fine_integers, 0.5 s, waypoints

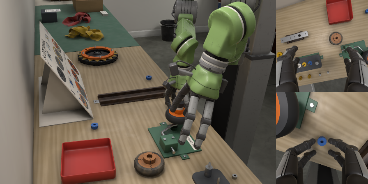R 249 174 841, 0 0 -100, 44 -90 0, 33, tips 19 -25 146, 18 25 146, -18 25 146, -18 -25 147. L 399 528 1030, 32 -1 -95, -26 -96 -8, 126, tips 18 74 147, 18 -74 147, -18 -74 147, -18 74 147. Base. Camera 677 1061 1438, -25 -84 -48, -96 28 1
24882,17367,84073,-30581,-7051,-92,3339,1854,-2459,14642,1842,2480,14628,-1842,2482,14630,-1842,-2493,14687,39918,52791,102969,-30351,4169,-5036,12610,1842,7400,14657,1842,-7409,14653,-1842,-7409,14653,-1842,7408,14653,0,0,0

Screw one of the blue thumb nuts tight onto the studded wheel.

24835,17267,83615,-30608,-7018,-7,1938,1854,-1569,14641,1842,1799,14627,-1842,1801,14629,-1842,-1562,14590,39904,52764,102985,-30348,4169,-5045,12610,1842,7402,14656,1842,-7410,14652,-1842,-7409,14653,-1842,7410,14652,8,-3,-1
